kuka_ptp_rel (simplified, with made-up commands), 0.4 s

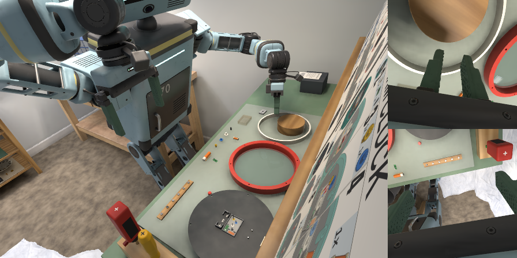R joints 7 125 35 116 -50 93 -140, 344 -335 416, 0 0 -100, 0 -100 0, 110. L joints 69 60 -60 115 78 -76 67, 438 251 100, 10 -30 -95, 31 -90 32, 24. Torso joints 475. Base. Camera 722 -583 651, -56 60 -57, 80 58 -18

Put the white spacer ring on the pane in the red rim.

R: PTP_REL {A1 -0.17, A2 -0.02, A3 -0.07, A4 0.01, A5 -0.08, A6 -0.09, A7 -0.04}
L: PTP_REL {A1 1.82, A2 2.58, A3 -2.90, A4 -4.90, A5 -3.74, A6 -9.00, A7 -5.28}
